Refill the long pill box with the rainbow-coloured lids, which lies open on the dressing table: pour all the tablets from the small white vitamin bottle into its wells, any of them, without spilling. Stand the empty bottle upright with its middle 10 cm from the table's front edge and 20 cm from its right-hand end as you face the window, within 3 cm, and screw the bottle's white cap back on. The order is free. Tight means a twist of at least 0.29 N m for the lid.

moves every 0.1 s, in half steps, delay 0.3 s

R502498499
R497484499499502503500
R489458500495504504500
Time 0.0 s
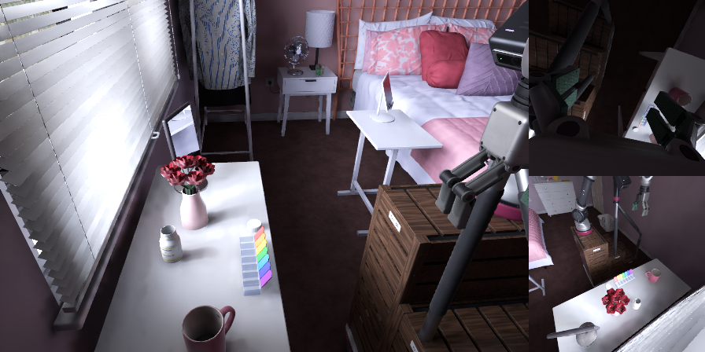C532 R580568341500600499400500491112

R471434509489508504500
R453420522483512500500
R434424541478514493500
R422440561474516486500
R413462575469520486500
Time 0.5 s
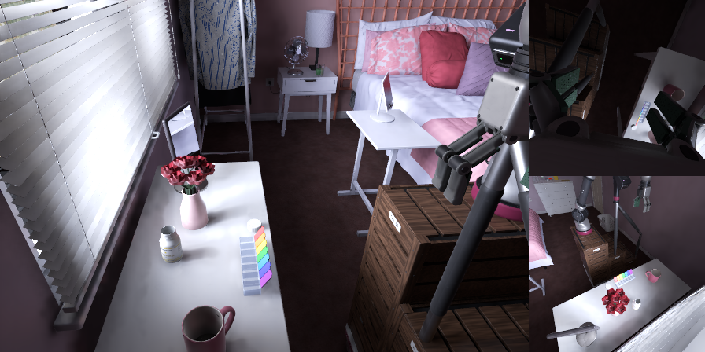C532 R574556344498600492400498497112

R410478580468526488500
R411498582468532495500
R412514584470538498500
R414532579472542506500
R416552572477548513500
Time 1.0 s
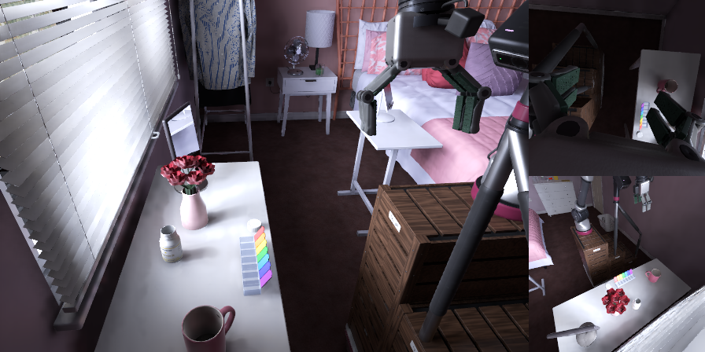C532 R550547363503593464402509517112

R420568560479548518500
R422580548481544524500
R426590536483538528500
R429596528486532531500
R432600525490526529500
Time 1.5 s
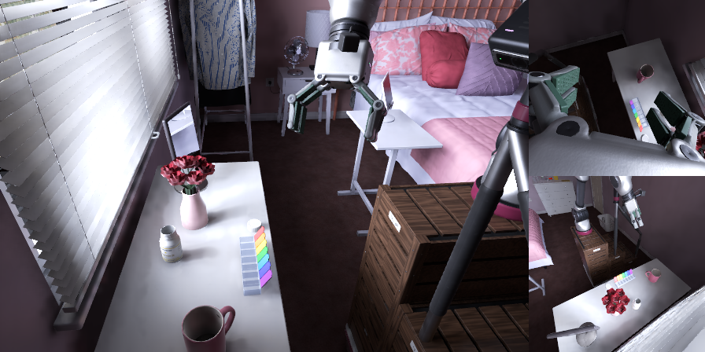C532 R527562381475581448415508552112

R435602526493522528500
R437606525496520523500
R442608528498518518500
R444608527499518515500
R446608528499516513500
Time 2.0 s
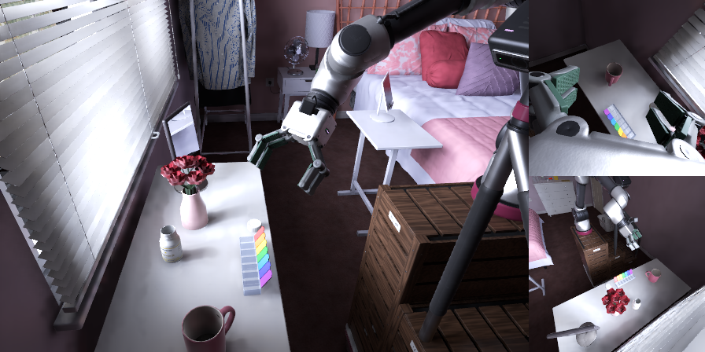C532 R507589390445567449429495571112

R448608526497516510500
R448608526495516508500
R443604525492518507500
R436598528488518509500
R428586531486520514500
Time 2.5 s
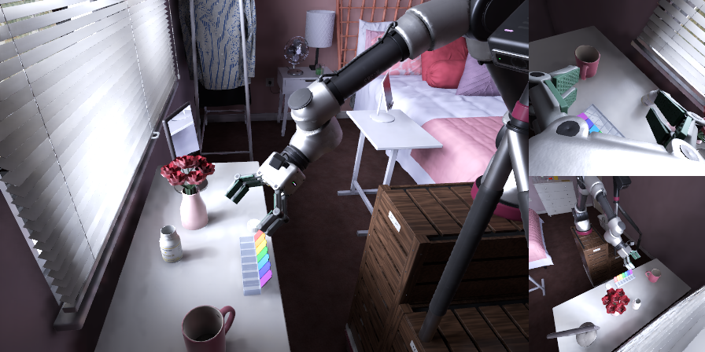C532 R491619398431559458442491581112

R421572540485524516500
R418556549484528519500
R422544559485532523500
R434534558489530521500
R452526548491524516500
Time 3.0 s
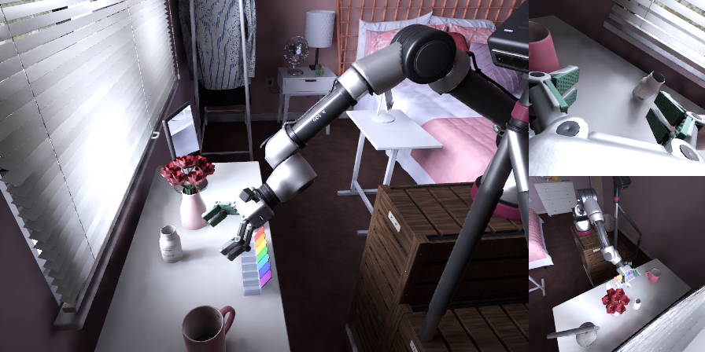C532 R470641409417546468462497593112

R474516527495516510500
R492506507
R502498495499502503500
hold
R502498495
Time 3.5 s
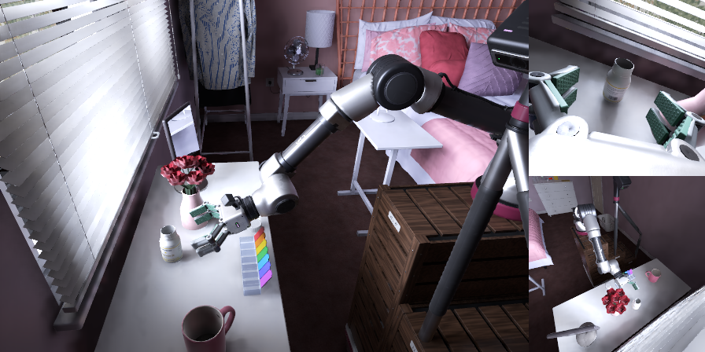C532 R459647420408535482480500598112

hold
hold
hold
hold
hold
R505494496
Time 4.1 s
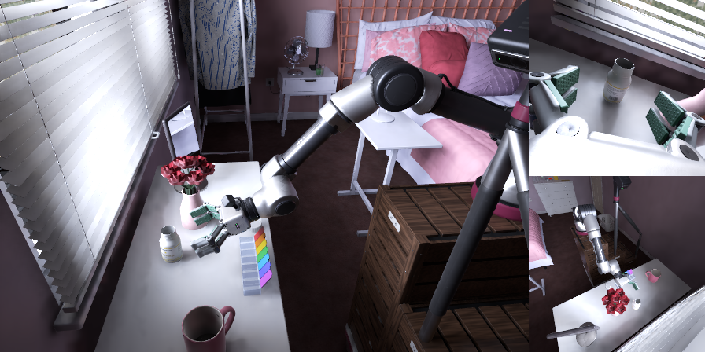C532 R459647420408534482481500598112

hold
R503494497
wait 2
R482508496500500500474
R459520494
R448528492
R448526492
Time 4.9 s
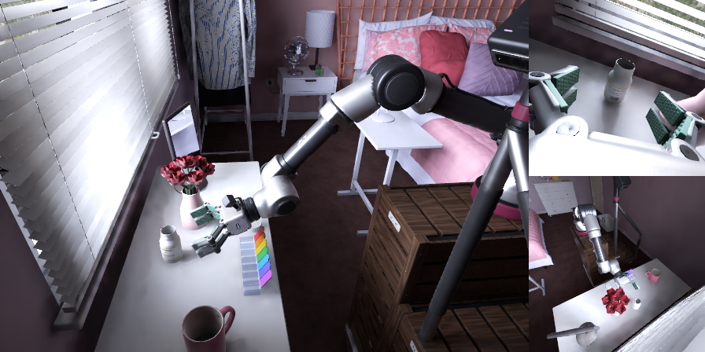C532 R459647419408534482481500598112

R457522493
R470516494
R486506497501500502500
hold
hold
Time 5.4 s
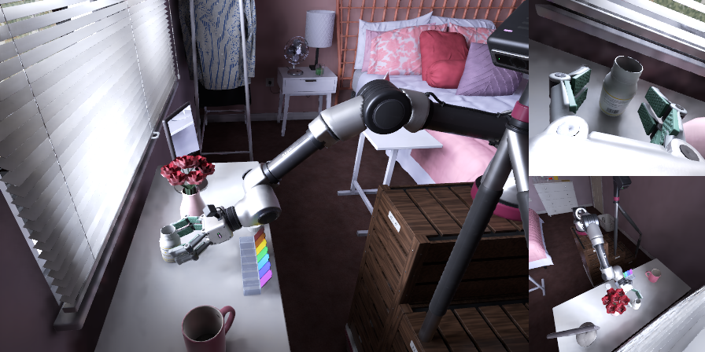C532 R446654418408535482481500598086

hold
R501496497500500500460
R501496497500500500460
R502496499500500500460
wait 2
R501496497500500500460
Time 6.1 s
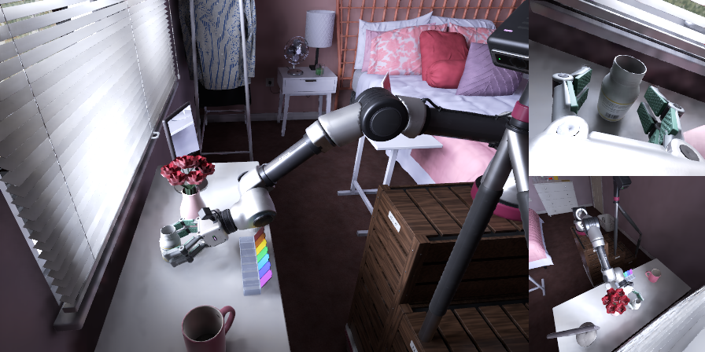C532 R444655417408534482480500598086

R501496497500500500460
R502496499500500500490
R502496499501500502490
R502496499501500502490
hold
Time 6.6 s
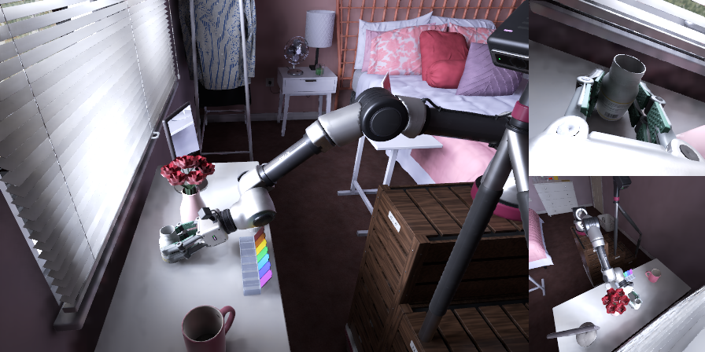C532 R444655417408534481480500598051

hold
hold
hold
hold
hold
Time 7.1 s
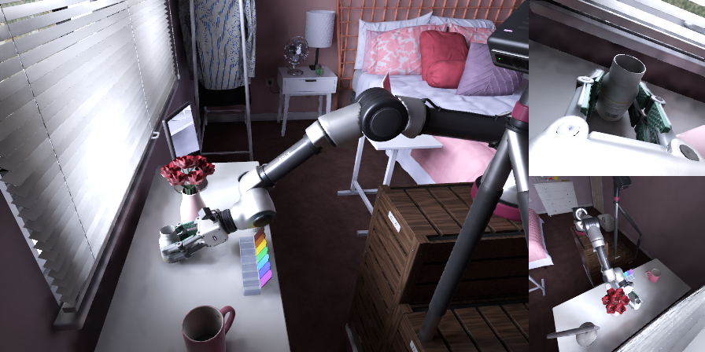C532 R444655417408534482480500598051

R511476494511494500500
R519456489524486502500
R531450486541474506500
R544460486554462514500
R553474487560450518500
R557486487561444520500
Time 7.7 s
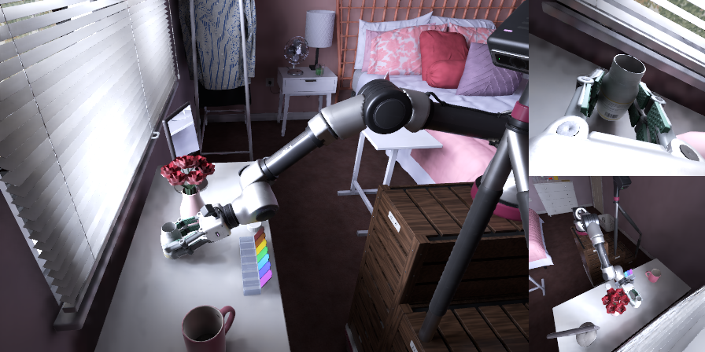C532 R448649416409535478471483594051

R560490489561442522500
R559488487563442521500
R556484486565444521500
R553482487566446523500
R551486488563450521500
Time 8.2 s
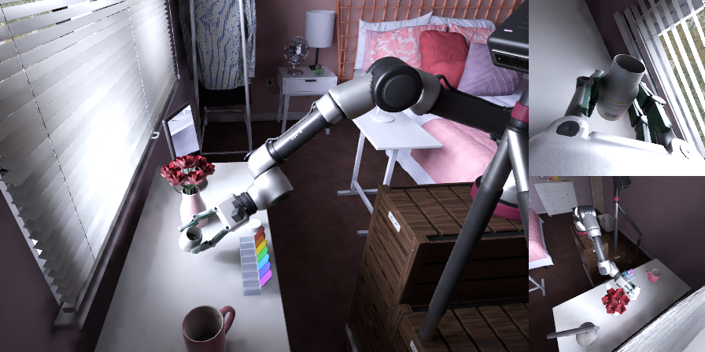C532 R462644413418537456444432546051

R549496488558452519500
R543506490546458515500
R536512493532468512500
R522508496517482506500
hold
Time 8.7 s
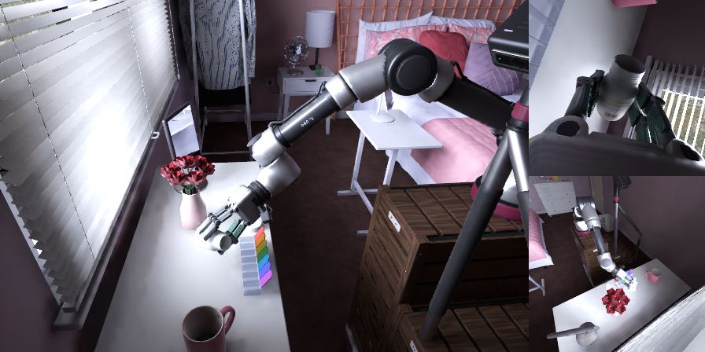C532 R475643410433550446453414479051

hold
hold
hold
hold
hold
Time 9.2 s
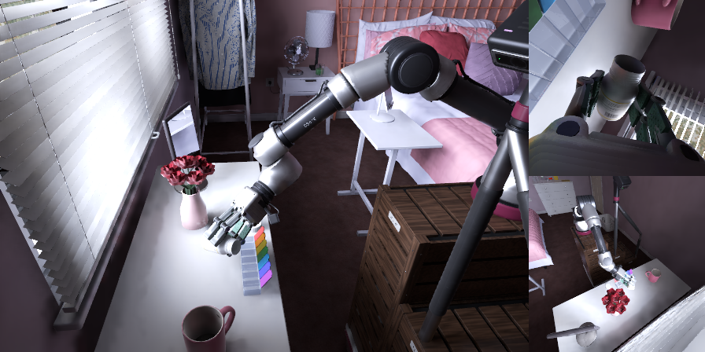C532 R478645410436553445457415469051

R518512502513488506500
R531526503526478512500
R529522504530478519500
R520512501533480526500
R513504495532480529500
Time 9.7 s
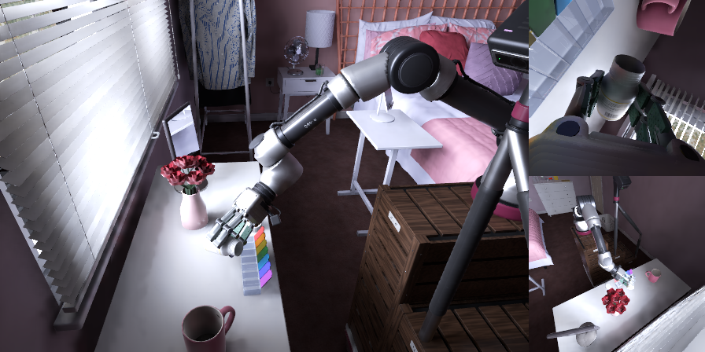C532 R481648410438555444464417458051

R508498488529482528500
R508494486525486527500
R508492488522486524500
R507490491519486523500
R506490493517488523500
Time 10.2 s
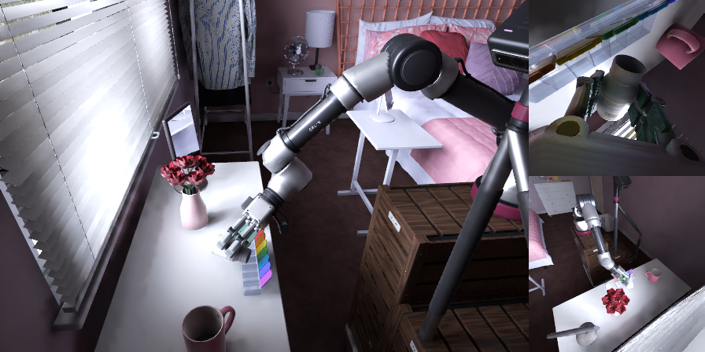C532 R484650409433554450492427432051

R508490497517490523500
R508490499517490523500
R509488497515492524500
R510490498515492524500
R508488499515492524500
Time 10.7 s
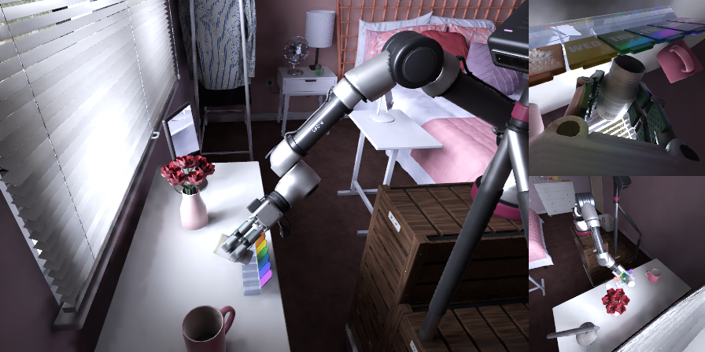C532 R485648408427548451514441421051

R508490499513492525500
R510492498514494527500
R510492498514496527500
R510490498513496525500
R510492498513494523500
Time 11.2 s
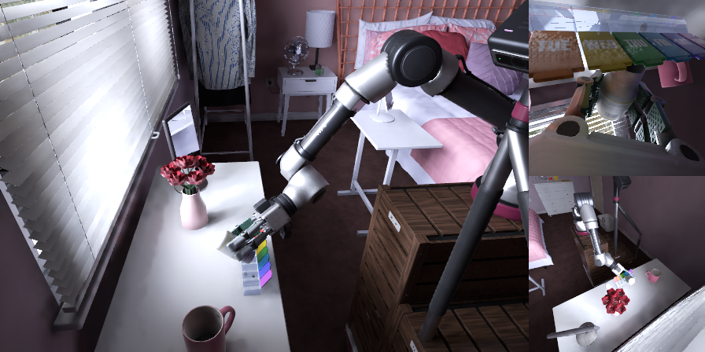C532 R487646408420538453531458415051

R511492500511494524500
R511494500509494524500
R509492501508494523500
R511492500506494523500
R511490500505494524500
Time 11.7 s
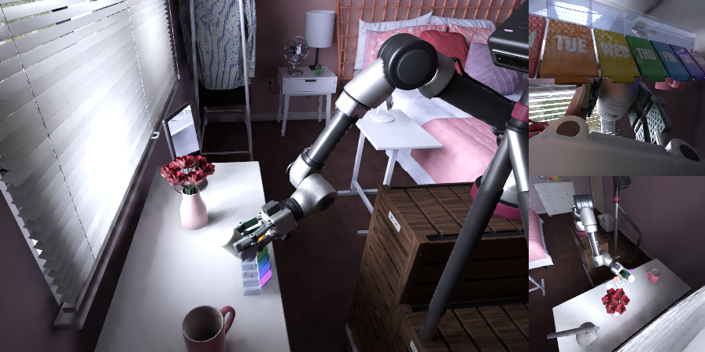C532 R489645408415525453542476412051

R511490500502494523500
R510490503502494523500
R510486505500492523500
R513484506496492525500
R514482508495492527500
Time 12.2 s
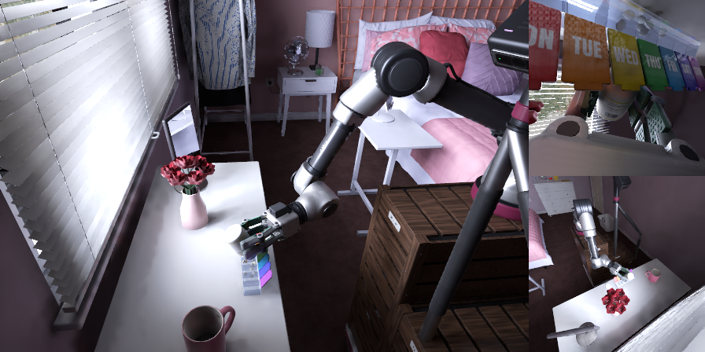C532 R492643409415509449550490414051

R515482505495492527500
R513482501494494525500
R508486499495496517500
hold
hold
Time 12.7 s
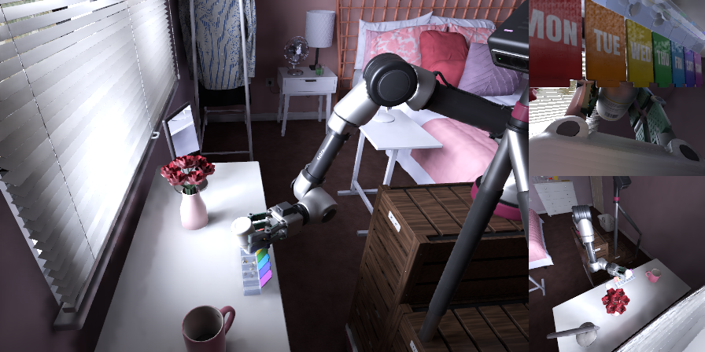C532 R495639411418488443557500418051

hold
R499486515511500496500
R496474536524500489500
R497470556540496481500
R500476570553494476500
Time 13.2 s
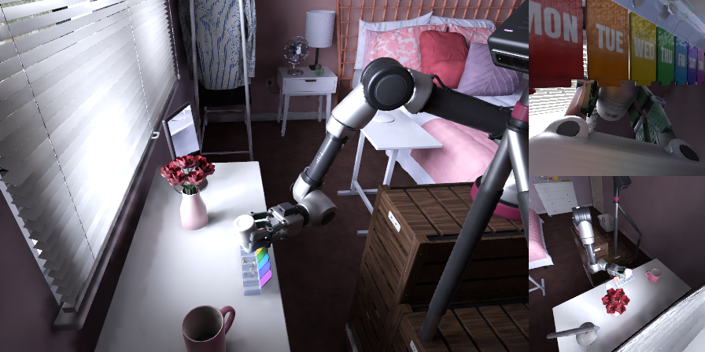C532 R495638412419487443558502418051

R504484580561492473500
R507488583565488474500
R506494579568486475500
R504498573568486475500
R498502563563488479500
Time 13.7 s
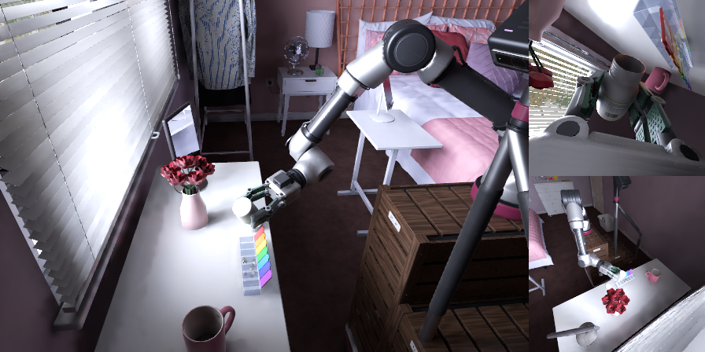C532 R495634431425531441566527430051

R490504555557490481500
R488506547551490483500
R486506542550490486500
R485506540548490486500
R483506540547492489500
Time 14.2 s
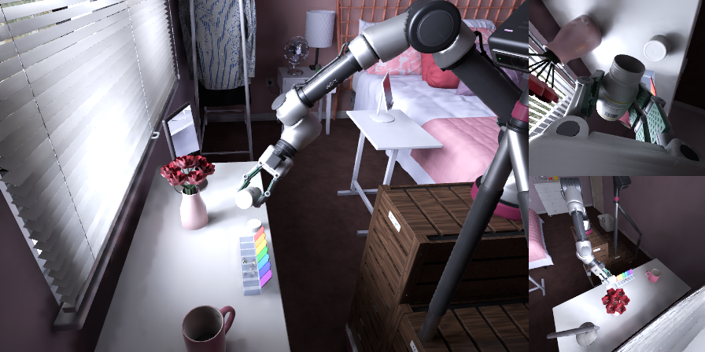C532 R494636448442571460580543459051

R483504540545492490500
R484504538546492492500
R484502538546490492500
R484502538547490493500
R486504537548488493500
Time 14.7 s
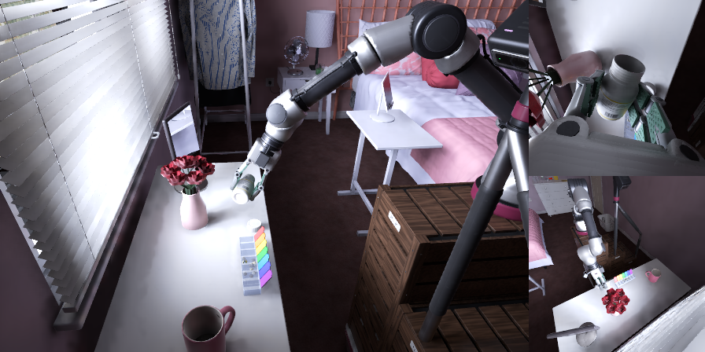C532 R490638460453588488588545485051

R487506535548488493500
R490510536548486493500
R490512536549486495500
R492516537552484496500
R496520540552484496500
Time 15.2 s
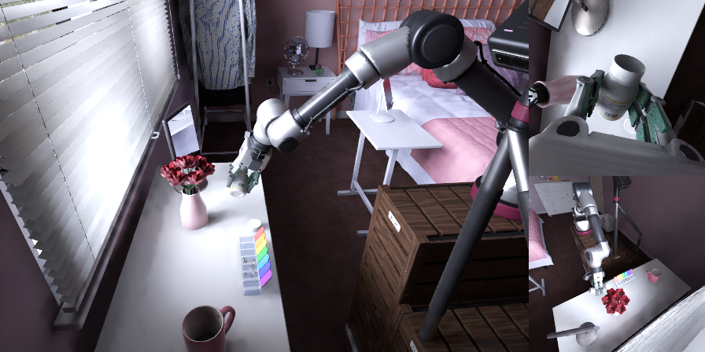C532 R486640472460589522592538514051

R497524544554482497500
R496526546559482499500
R495530549563482502500
R493530551564480506500
R494530543557482509500
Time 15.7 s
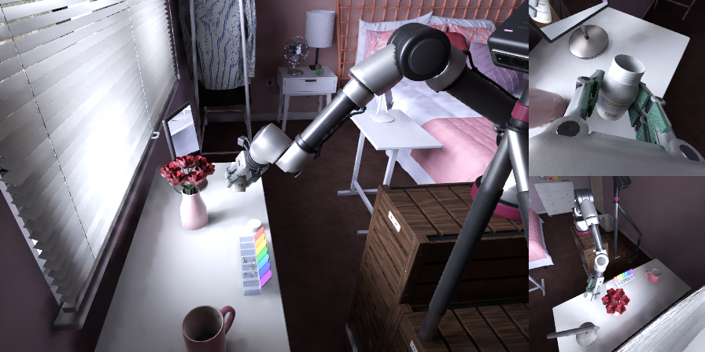C532 R484645484458571556589519542051

R495526532547488512500
R497522520531492510500
R502518510517496506500
R503508503
R502502499503500501500
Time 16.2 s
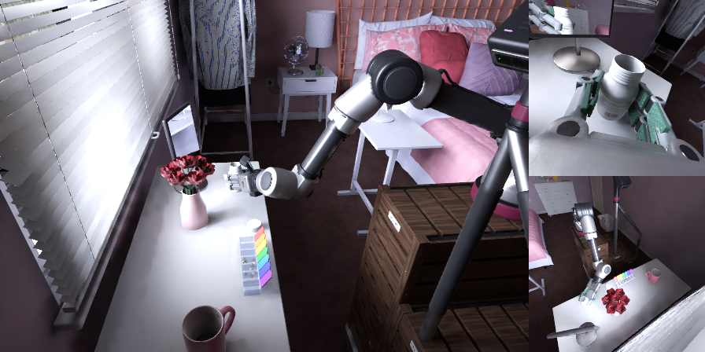C532 R482653494446537576582501557051

hold
hold
R504496499
hold
R511490494
R522482483
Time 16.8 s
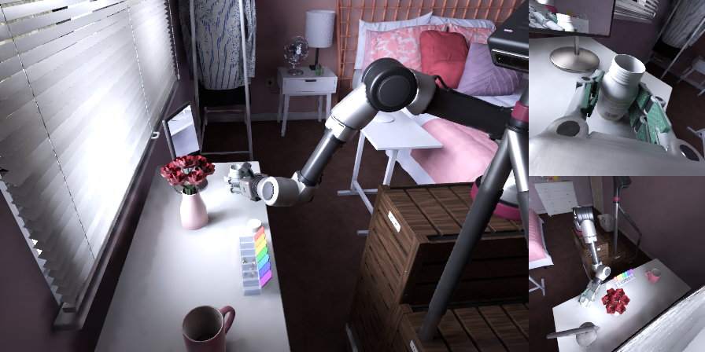C532 R482655495446534577582500558051

R531482476
R535494474
R528504479
R520510486
R510510492
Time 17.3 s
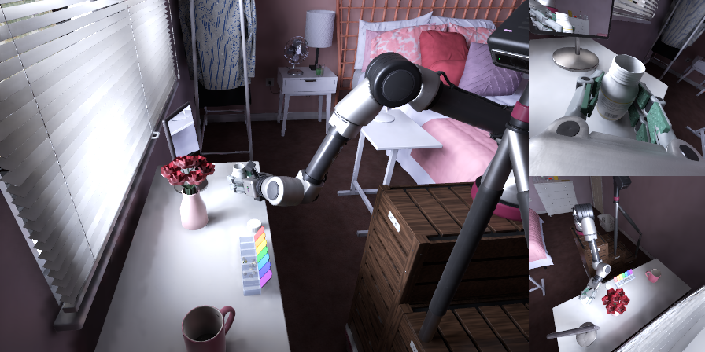C532 R487653491445534576581500558051

R505504496
hold
hold
hold
hold
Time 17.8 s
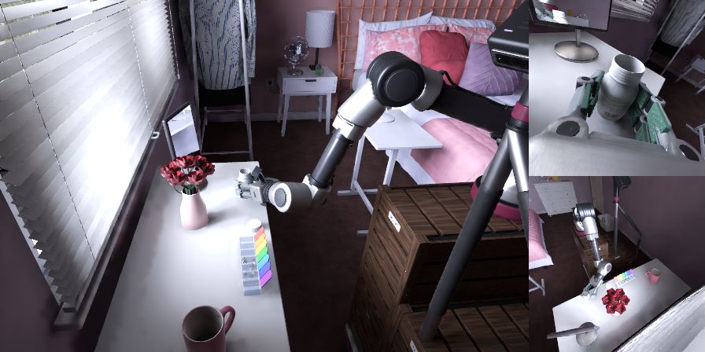C532 R490655489446534577582500558051

hold
R502496499
hold
hold
R502496499502500499534
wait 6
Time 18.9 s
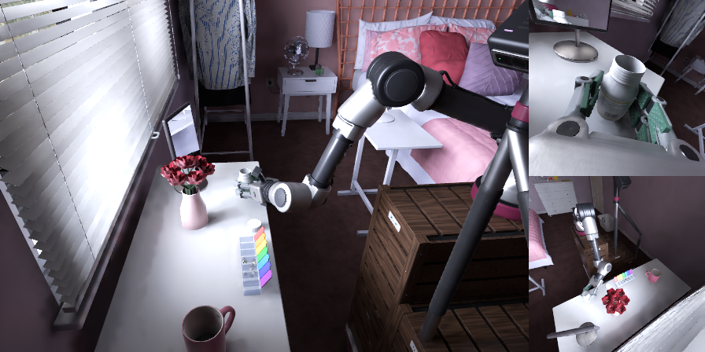C532 R490655489446534577582500558072

hold
R515486482497502499500
R530478461492502495500
R549472437484506485500
R558472425478512474500
R543472425471514468500
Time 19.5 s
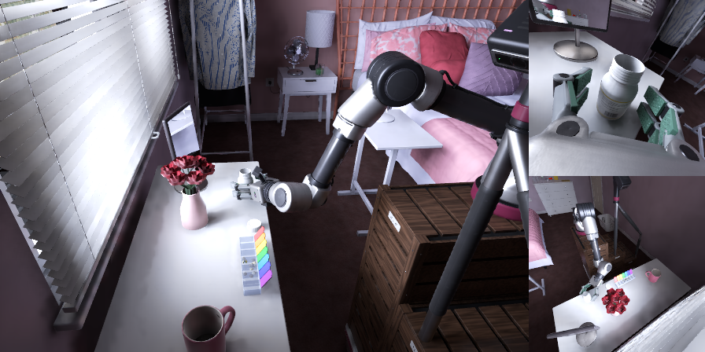C532 R492654486447536577582500557085

R520478433467514463500
R499486441463508463500
R490494444458500467500
R495496446455494472500
R504494447452490475500
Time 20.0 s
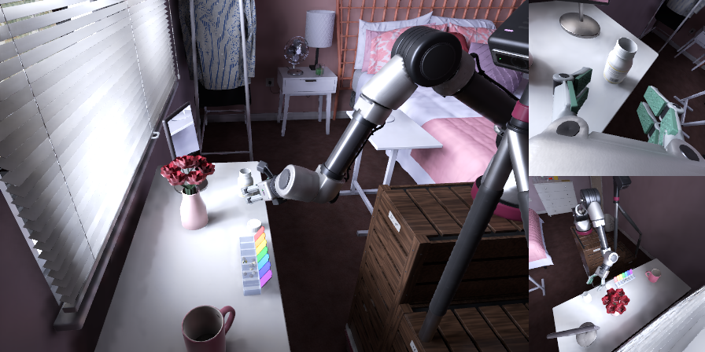C532 R501649469466565568586491551085

R512492451453490477500
R511490453455490476500
R500490455456488474500
R489494457458488473500
R481502465463488475500
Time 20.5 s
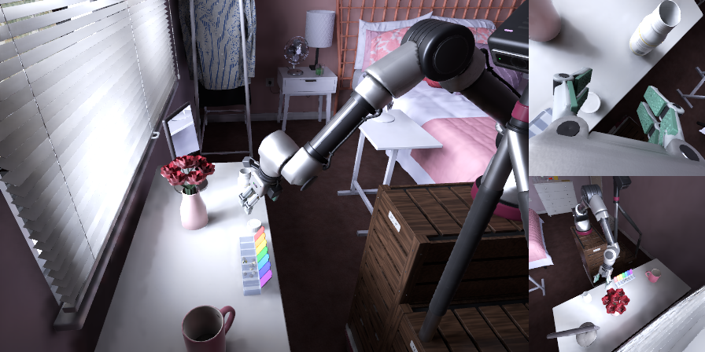C532 R502648456482593533579493561085

R480504473470488481500
R488502485483492489500
hold
hold
R502498499498500501500
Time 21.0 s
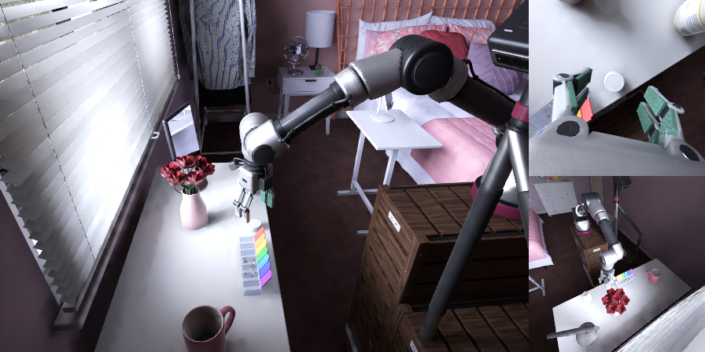C532 R497648446499600501571500571085

R502498499
hold
hold
hold
R502516499500500500483
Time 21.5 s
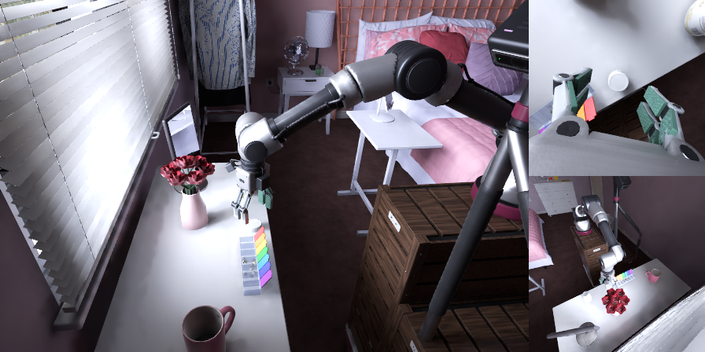C532 R497649446500600500570500571085

R502534499
R503544501
R504540500
R504532500
R502522499
R502510499
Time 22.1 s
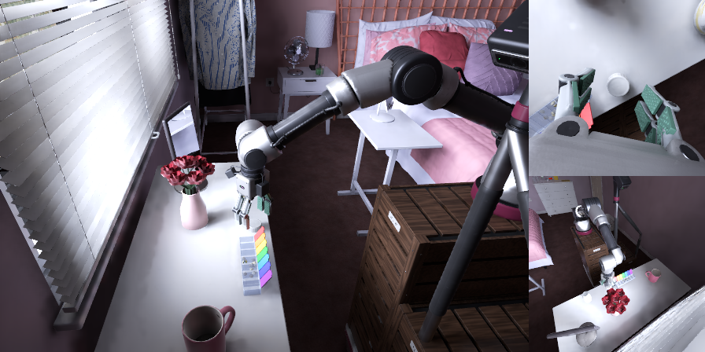C532 R497656447500600499570500571068

hold
hold
hold
R501496497500500500460
R501496497500500500460
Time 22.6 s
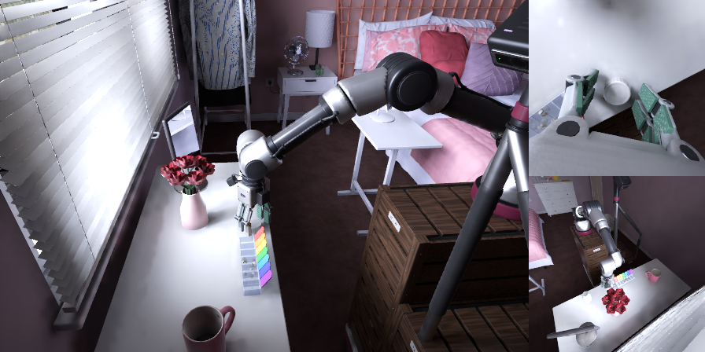C532 R498661447500600500570500571068

R502498499501500502460
hold
R502496499502500499460
R502496499502500499490
R501496497500500500490
R501496497500500500490
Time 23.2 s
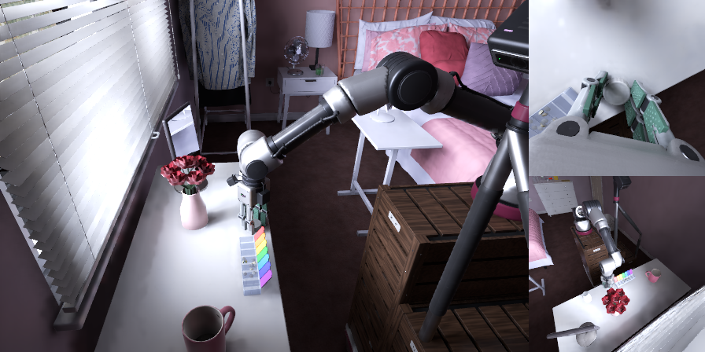C532 R498661447500600500570500571041

hold
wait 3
R507482512
R511466530500496500500
R517454551500492500500
R522448566500488500500
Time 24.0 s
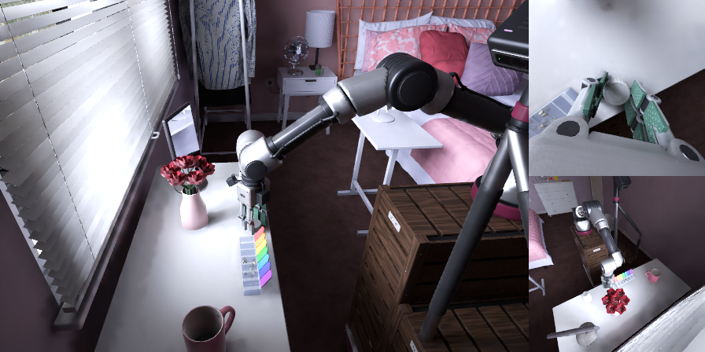C532 R498661447500600500570500571041

R525432574499480498500
R526420571501474497500
R527418573501472497500
R525422578499472498500
R518440583499472498500
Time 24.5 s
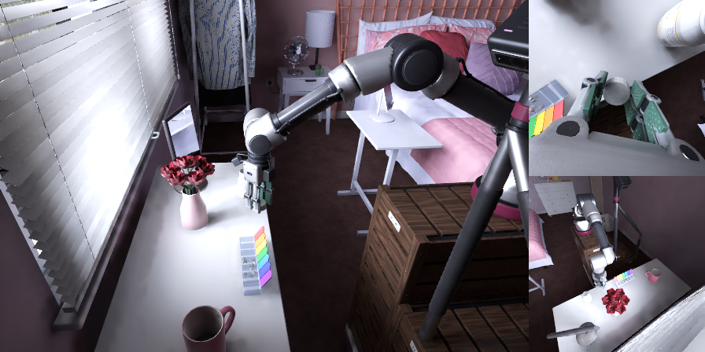C532 R503647463500600500561500579041

R507458583499474498500
R496474570500480500500
R493486551501484502500
R495492527
hold
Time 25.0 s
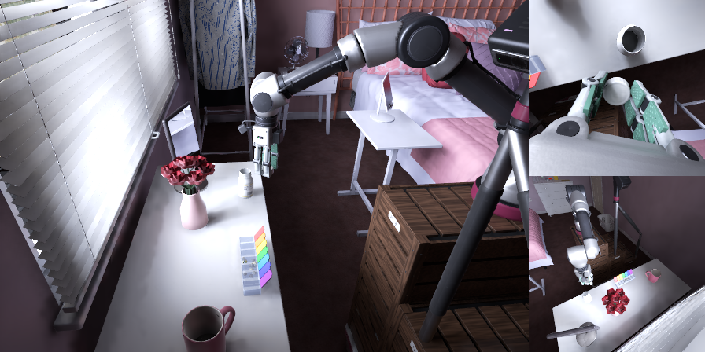C532 R506631485501600499539501592041

hold
hold
hold
hold
R502498499
hold
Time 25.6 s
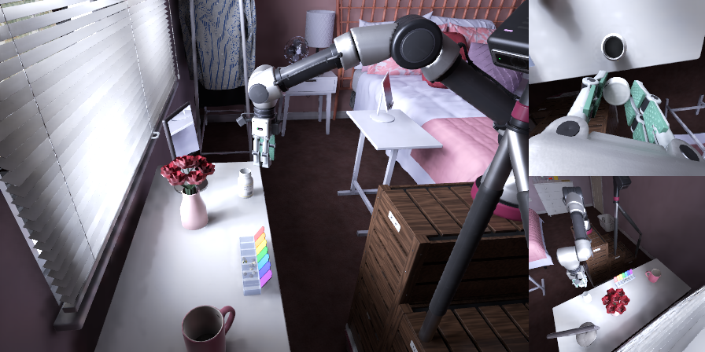C532 R505630490500600500535500594041

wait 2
R482496496
R458498496
R443504495
R441508496
R452514496
R469518497
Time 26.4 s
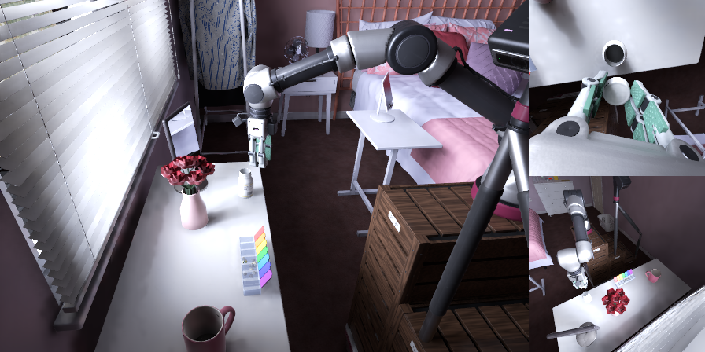C532 R499631490501600500535500594041

R484518497501498502500
R495516498
R501516497
R501516497
R502516499
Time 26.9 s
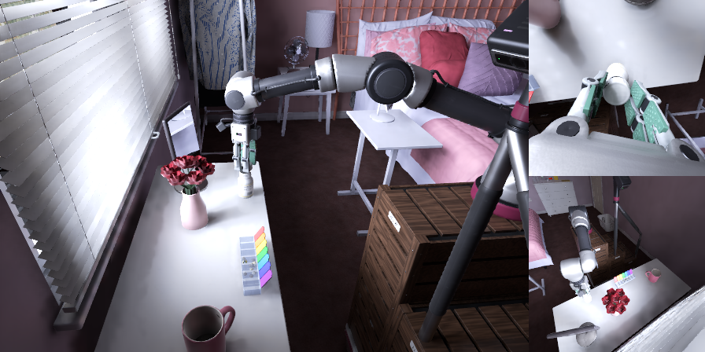C532 R490635490500600500534500594041

R502514499
hold
hold
R503504497500532500500
R503506497500566500500
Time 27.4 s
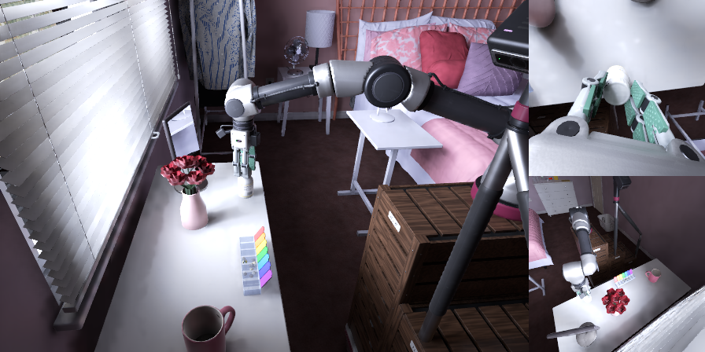C532 R489640490500600500534500594041

R504508499500590500500
R504510499500604500500
R503510497502612499500
R503510497502612499500
R503510497500612500500
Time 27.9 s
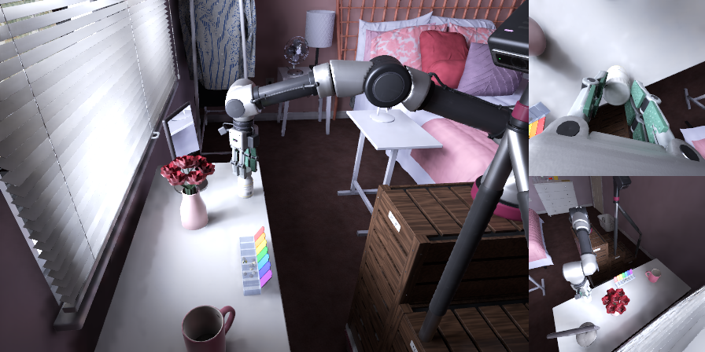C532 R489640490500600500576501566041

R504510499500614500500
R501510497500614500500
R501510497500612500500
R503510497500612500500
R504510499502614499500
